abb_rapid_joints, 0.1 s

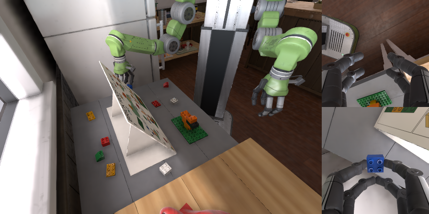R joints 37 8 12 93 121 146 93, 411 -445 59, 1 0 -100, 99 -15 1, 25, tips 18 -20 146, 18 21 146, -18 5 141, -18 -5 141. L joints 5 -22 66 68 117 151 -48, 449 232 119, -3 0 -100, 94 35 -3, 46, tips 19 31 147, 18 -31 147, -18 -30 146, -18 31 146. Torso joints 695. Base. Camera 1030 62 559, -68 -32 -66, -39 92 -5
T_ROB_R: MoveAbsJ [37.0,7.8,12.0,92.7,121.3,146.5,92.8], vmax, fine, tool0;
T_ROB_R: g_MoveTo 25.3;
T_ROB_R: Set_thumb [18.5,-20.2,146.0];
T_ROB_R: Set_index [18.4,21.1,145.9];
T_ROB_R: Set_middle [-18.4,5.4,141.5];
T_ROB_R: Set_ring [-18.4,-5.4,141.3];
T_ROB_L: MoveAbsJ [5.4,-21.8,66.0,68.0,117.2,150.9,-47.5], vmax, fine, tool0;
T_ROB_L: g_MoveTo 45.7;
T_ROB_L: Set_thumb [18.6,30.7,146.9];
T_ROB_L: Set_index [18.4,-31.1,146.6];
T_ROB_L: Set_middle [-18.4,-30.5,146.3];
T_ROB_L: Set_ring [-18.4,31.1,146.4];
Set_torso [694.8];
Set_base [0.0,0.0,0.0];

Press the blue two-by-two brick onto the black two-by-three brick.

T_ROB_R: MoveAbsJ [34.8,-1.3,19.7,97.3,113.0,156.0,77.8], vmax, fine, tool0;
T_ROB_R: g_MoveTo 10.4;
T_ROB_R: Set_thumb [18.5,-1.2,139.0];
T_ROB_R: Set_index [18.4,-6.9,134.9];
T_ROB_R: Set_middle [-18.4,-5.6,136.5];
T_ROB_R: Set_ring [-18.4,5.6,136.3];
T_ROB_L: MoveAbsJ [5.5,-21.7,65.9,67.9,117.3,150.8,-47.5], vmax, fine, tool0;
T_ROB_L: g_MoveTo 45.5;
T_ROB_L: Set_thumb [18.6,30.4,146.9];
T_ROB_L: Set_index [18.4,-31.6,146.6];
T_ROB_L: Set_middle [-18.4,-30.8,146.3];
T_ROB_L: Set_ring [-18.4,31.4,146.6];
Set_base [-0.1,0.0,0.0];
